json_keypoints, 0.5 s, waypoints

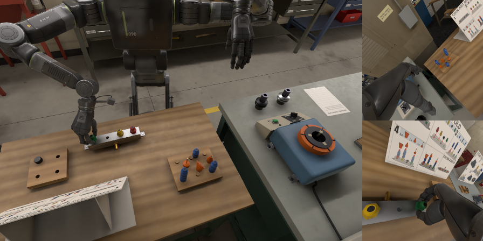R 469 -213 901, 0 0 -100, 95 -30 0, 20, tips 15 29 124, 25 64 125, 6 64 125, -10 40 62, -21 40 56. L 334 351 1223, 0 0 -100, -100 0 0, 96, tips 15 12 123, 21 -106 124, 4 -106 125, -13 -107 122, -28 -104 102. Base. Camera 967 97 1640, -62 9 -78, 7 100 6
{"right": {"points": [468.6, -213.6, 1020.6, 449.6, -207.1, 900.6, 487.5, -219.2, 900.6], "thumb": [14.8, 29.3, 123.8], "index": [24.8, 63.9, 125.0], "middle": [6.2, 64.1, 124.6], "ring": [-9.9, 40.2, 61.9], "little": [-21.3, 39.6, 56.3]}, "left": {"points": [334.5, 350.6, 1343.3, 276.2, 350.6, 1223.5, 392.2, 350.6, 1223.2], "thumb": [15.0, 12.0, 123.1], "index": [21.1, -105.6, 124.2], "middle": [4.0, -106.2, 125.3], "ring": [-12.5, -106.9, 121.5], "little": [-28.1, -104.4, 102.2]}, "base": [0.0, 0.0, 0.000]}

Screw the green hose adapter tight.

{"right": {"points": [470.2, -210.9, 1020.0, 468.6, -198.2, 900.1, 471.5, -222.7, 900.0], "thumb": [18.4, 53.3, 114.8], "index": [22.1, 51.6, 121.3], "middle": [5.3, 51.8, 119.8], "ring": [-9.8, 41.2, 56.5], "little": [-21.0, 40.5, 52.2]}, "left": {"points": [335.3, 351.6, 1342.8, 277.0, 351.6, 1223.0, 393.0, 351.5, 1222.7]}}
